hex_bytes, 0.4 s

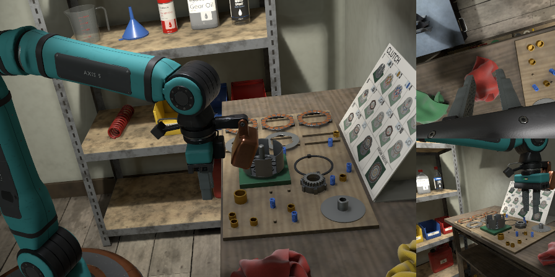R -76 570 830, -1 100 0, 7 0 100, 30. Camera 793, -6 48 88, 99 13 0

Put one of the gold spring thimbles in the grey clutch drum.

772B54BC2812814DF5B97
